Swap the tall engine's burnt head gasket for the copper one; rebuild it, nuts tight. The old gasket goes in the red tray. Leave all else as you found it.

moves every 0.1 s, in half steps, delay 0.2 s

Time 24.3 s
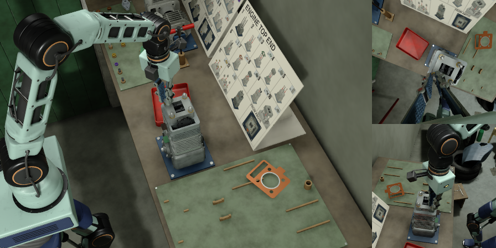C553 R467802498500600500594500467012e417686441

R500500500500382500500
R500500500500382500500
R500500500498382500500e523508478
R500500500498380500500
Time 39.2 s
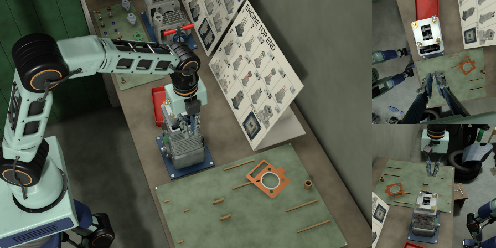C553 R487799459500600500596500527012e420685425

R505604497500536500500
R502610500500534498500
R500608500500532498500
R500606502500532498500
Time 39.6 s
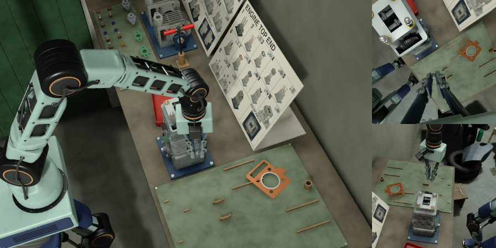C553 R490819456499600500600501497012e432692427

R500608502500534498500
R500608500500534498500
R500602500500532498500
R500582500500524498500
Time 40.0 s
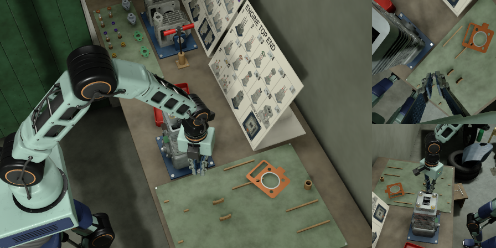C553 R489843456500600500596500472012e445703433

R500558500500516498500
R500534500500508500500
R500520500500502500514
R500508500
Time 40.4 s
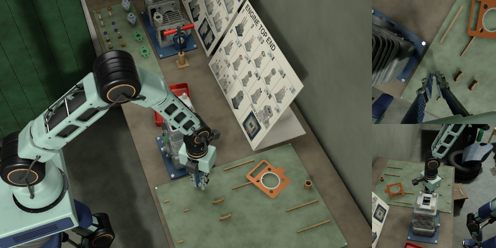C553 R489859456500600500590500457012e453711437

hold
hold
hold
hold
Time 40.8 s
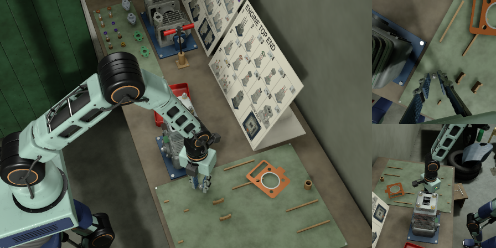C553 R489861456500600500590500457026e453712438

R500482500500502500500
R500456500500510500497
R500426500500544500500
R500404500500582500500
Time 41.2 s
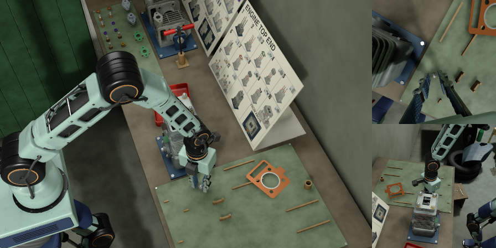C553 R489856456500600500589499454026e451709437

R498392502502602500500
R498392502502604500500
R500390500500606502500
R500388500500608502500
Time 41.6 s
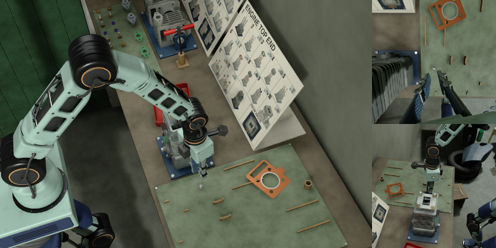C553 R489834456501600500540500408023e436696439

R500392500500606500500
R500392502500608500500
R498404510502602502500
R497416522502600502500
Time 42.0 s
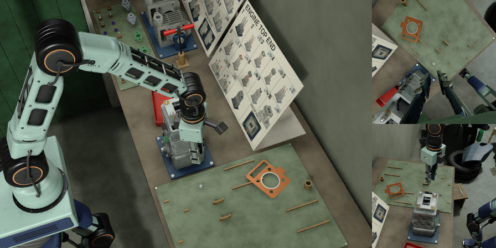C553 R489810456501600500461500408023e420687440

R494438546500596502500
R491464572498590502500
R489484592498586500500
R487496601500582500500
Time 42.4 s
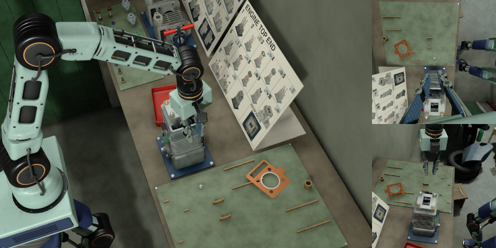C553 R488796465500600500410500456023e413685443

R485502597502574500500
R490508586502566500500
R495522554500542500500
R497536524500518500500
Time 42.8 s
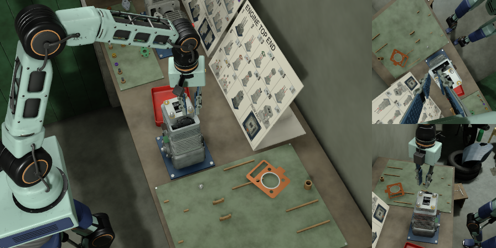C553 R486796486500600500401500511023e414688452

R498534508502506500500
R500522502502502500477
R500510500
hold
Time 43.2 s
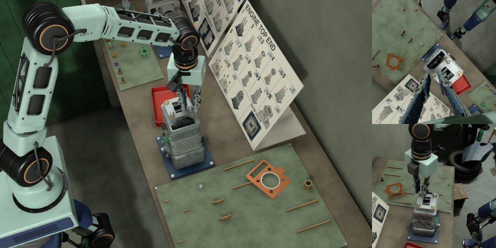C553 R485803490499600500402499520021e416690456

hold
hold
hold
hold
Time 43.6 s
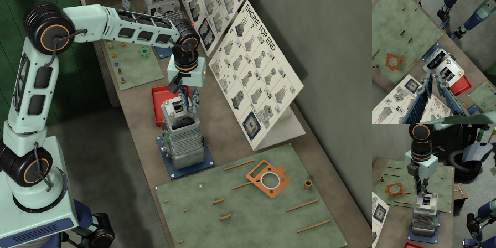C553 R485803490500600500402500519012e416690456

hold
R500500500500450500500
R500500500500400500500
R500500500500382500500
R500500500500380500500
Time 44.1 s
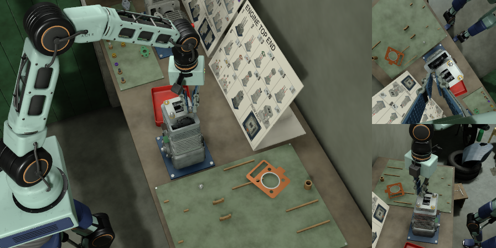C553 R485803490500600500404500473012e417690454

R502500498500380500500
R502500500500380500500
R502500500500380500500
R504500501500380500500
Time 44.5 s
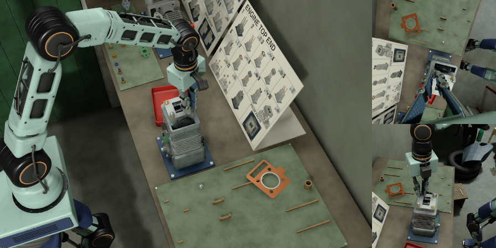C553 R485803489500600500452500413012e419689450

R504500501500380500500
R504500501500382500500
R504500501500382500500
R503500503500378500500
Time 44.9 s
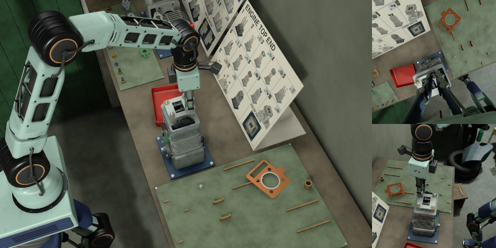C553 R485803489499600500538500407012e422689446

R503500503500380500500
R503500503500380500500
R503500503500380500500
R502500502500382500500
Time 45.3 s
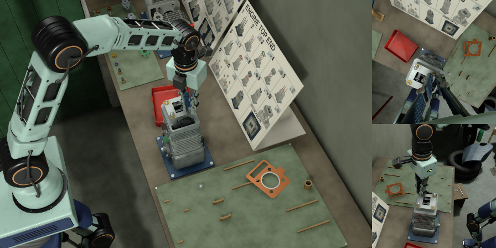C553 R485803489500600500596500473012e425690442

R502500502500380500500
R502500502500380500500
R502500502500382500500
R502500502500382500500e522508472
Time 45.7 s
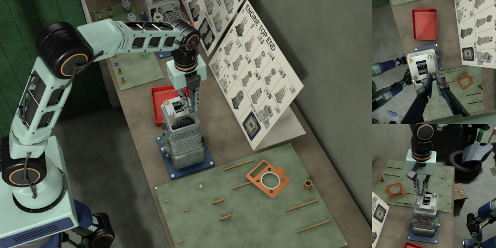C553 R485803489500600500581500559012e427690438

R500500502500380502500
R500500502500382502500
R500500500500396500500
R500500500500416500510
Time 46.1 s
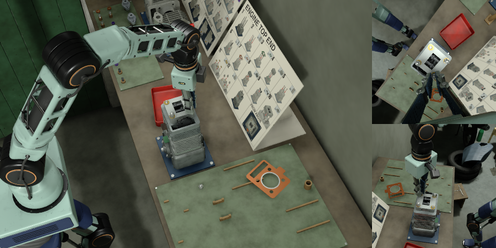C553 R485803489500600500506500600012e432692432

R500500500500448500509
hold
hold
hold
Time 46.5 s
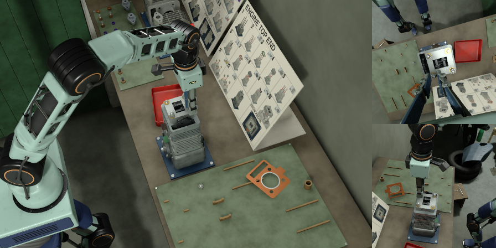C553 R485803490500600500466500594021e434693430

hold
R500500500500550500500
R498500500500600500500
R498500502500620500500
R498500500502620500500
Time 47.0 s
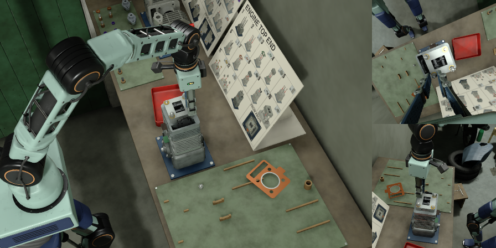C553 R485803489500600500501500600021e432692432

R500500500502620500500
R500498500500620500500
R500498502500620500500
R500500500500618500500
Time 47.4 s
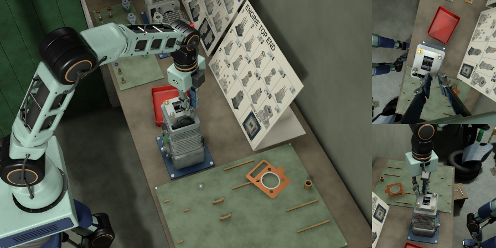C553 R485803489500600500579500561021e428690437

R500500500500620500500
R500500500500622500500
R500500500500620500500
R500500500500620500500
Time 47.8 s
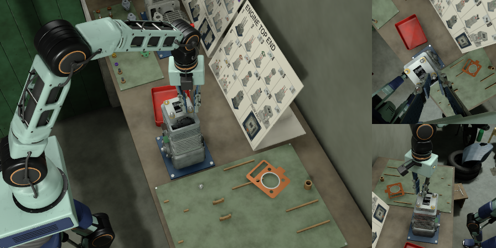C553 R485803490500600500597500476021e425690442

R500500500500620500500
R498500500500620500500
R498500500500620500500
R500500500500620500500
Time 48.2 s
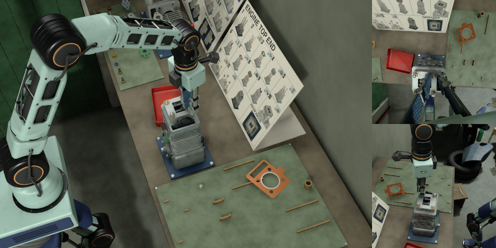C553 R485803489500600500542500409021e422689446

R500500500500620500500
R500500500500618500500
R500500500500620500500
R500500502500622500500
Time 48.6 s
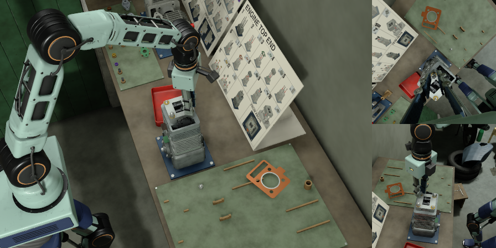C553 R485803489500600500456500410021e419689450

R500500502500620500500
R500500500500616500500
R500502500500602500500
R500502500500582500479
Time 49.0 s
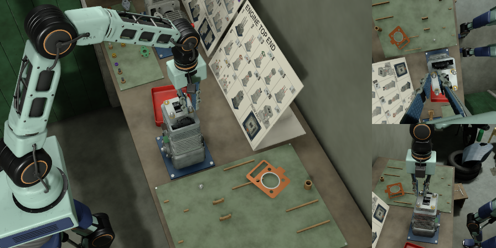C553 R485803490500600500402500479021e417689454

R500500500500546500500
R500500500500514500500
R498500500
hold
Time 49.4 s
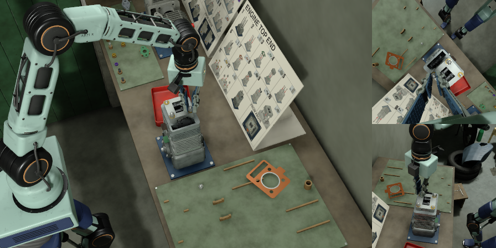C553 R485803490500600500402500518013e416690456

R498500500500500500500
hold
hold
R498500500500450500500
R498498500500400500500
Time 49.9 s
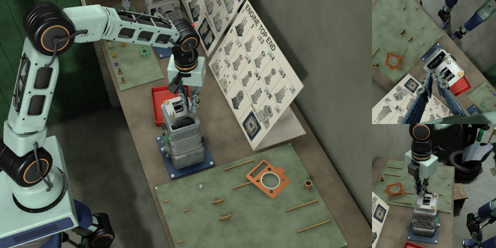C553 R485803490500600500402500518012e416690456

R498498500500380500500
R500498500500380500500
R500498500500378500500
R500498500500380500500
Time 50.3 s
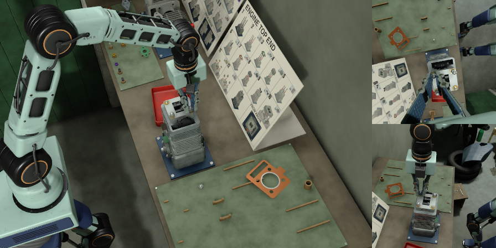C553 R485803490500600500419500441012e418689452

R502498500500382500500
R502498500500382500500
R502498500500380500500
R502498500500380500500
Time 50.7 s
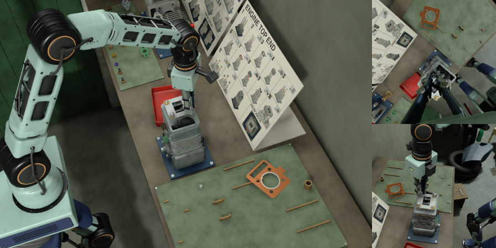C553 R485803489500600500496500400012e421689448

R502498502500382500500
R502498502500380500500
R502498502500380500500
R502498502500380500500
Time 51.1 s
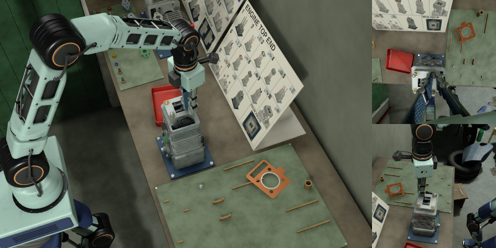C553 R485803489500600500576500435012e423689444

R502498502500382500500
R502498502500382500500
R501498504500380500500
R499498504500380500500
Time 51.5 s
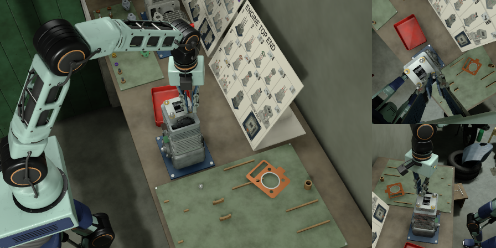C553 R485803489500600500598500519012e426690440

R500498502500378500500
R500500502500380500500
R500500502500378502500
R498500502500384502500
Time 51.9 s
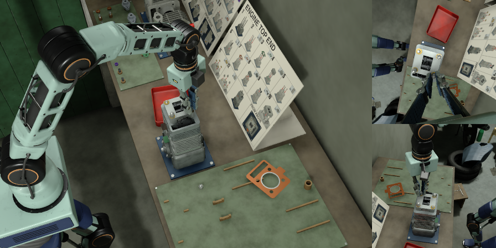C553 R485803489500600500546500589012e429691435

R498500500500398502500
R498500500500418500510
R498500500500454500509
hold
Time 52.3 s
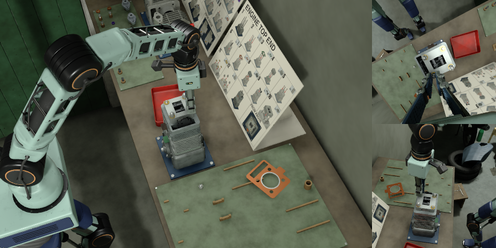C553 R485803490500600500473500596012e432692431

hold
R500500500500500500500
hold
hold
hold
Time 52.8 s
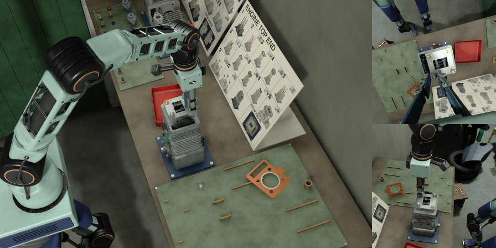C553 R485803489500600500466500594021e433692431

R500500500500550500500
R500500500500600500500
R500498500500620500500
R500500500500618500500
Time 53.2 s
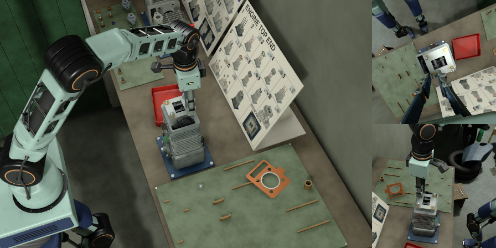C553 R485803489500600500502500600021e431692433

R500500500500620500500
R500500500500622500500
R500500500500620498500
R500500500500620498500
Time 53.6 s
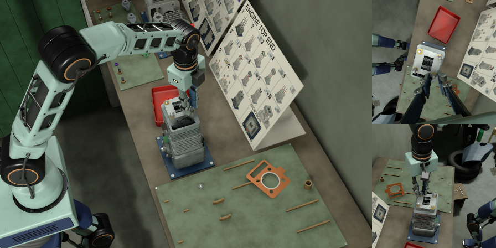C553 R485803489500600500579500562021e427690438

R498498500502622500500
R500500500502622500500
R500500500500618500500
R500500500500620500500
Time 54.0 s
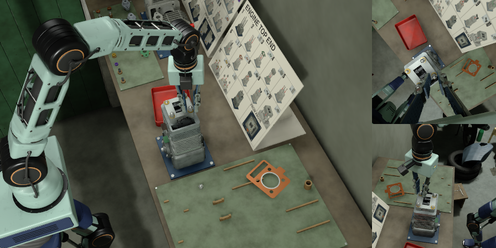C553 R485803489500600500597500476021e424689442

R500500500500620500500
R500500500500620500500
R500500502500620500500
R500500502500618500500
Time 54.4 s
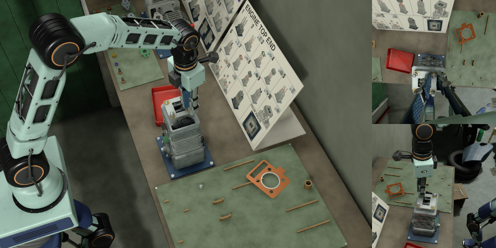C553 R485803489500600500542500409021e422689446

R500500500500620500500
R500500500500620500500
R498500500500620500500
R498500500500622500500
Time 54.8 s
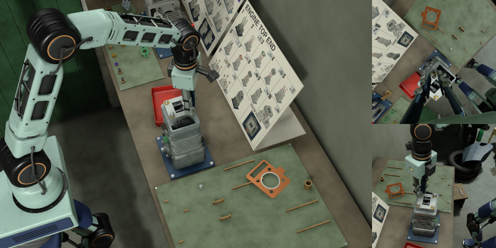C553 R485803489500600500456500410021e419689450

R500500500500620500500
R500500500500618498500
R500500500500602498500
R500500500500582500479
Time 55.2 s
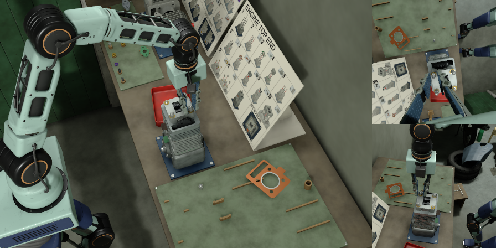C553 R485803489500600500402500478021e416689454

R500502500500546500500
hold
R498500500
hold
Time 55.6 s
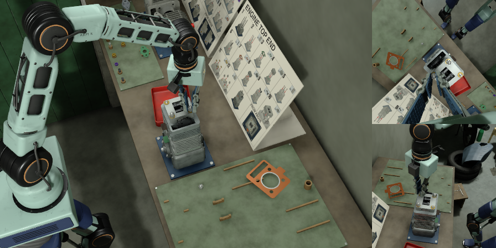C553 R485803489500600500402500518013e415689456

hold
hold
hold
R498500500500450502500
R498500500500400502500
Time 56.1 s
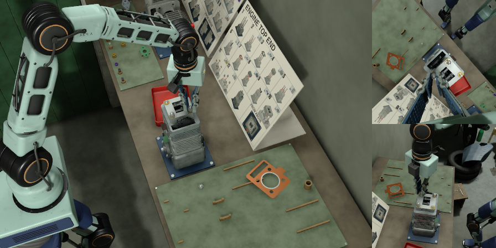C553 R485803489500600500402500517012e415689456

R498500500500382500500
R498500500500380500500
R500500500500380500500
R500500500500382500500
